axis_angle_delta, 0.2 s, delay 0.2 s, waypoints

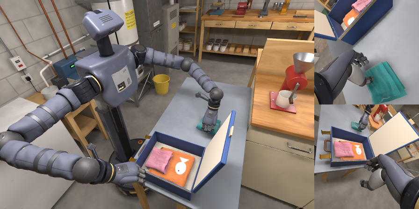R 451 -373 232, 0 0 -100, 54 84 0, 41, tips 15 19 124, 21 75 125, 4 75 125, -13 75 122, -27 77 109. L 574 181 76, -1 31 -95, -1 95 31, 46, tips 15 -16 124, 21 -77 125, 4 -78 125, -13 -78 122, -28 -80 110. Base. Camera 737 -539 854, -46 62 -64, 84 53 -9

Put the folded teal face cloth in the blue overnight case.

right position: 0.0 0.0 0.0; rotation: -0.21 0.35 -0.92 0.3; gripper: 4.1; thumb: 0.0 0.0 0.0; index: 0.0 0.0 0.0; middle: 0.0 0.0 0.0; little: 0.0 0.0 0.0
left position: 0.6 1.0 -2.6; rotation: -0.85 -0.21 -0.49 2.1; gripper: 5.3; thumb: 0.0 0.4 0.0; index: 0.0 -0.3 0.0; middle: 0.0 -0.3 0.0; ring: 0.0 -0.4 0.0; little: 0.0 -0.3 -0.1
base: 0.0 0.0 0.1
